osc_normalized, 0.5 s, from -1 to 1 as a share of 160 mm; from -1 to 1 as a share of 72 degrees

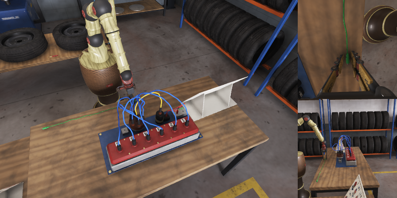R 500 94 21, 2 9 -100, -100 9 -1, 26. Base. Camera 1349 -217 1059, -58 32 -75, 47 88 1

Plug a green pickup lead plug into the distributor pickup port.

[0.001, 0.017, -0.020, 0.000, 0.000, 0.000, 0.60, 0.000, 0.000, 0.000]
